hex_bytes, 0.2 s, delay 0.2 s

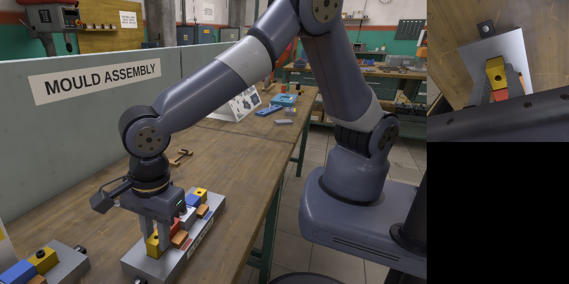R -106 365 360, 0 100 0, -90 0 43, 25. Base. Camera 423, 0 41 91, 100 -1 0

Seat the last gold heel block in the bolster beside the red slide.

7FE7FC826800800800FF0800800800
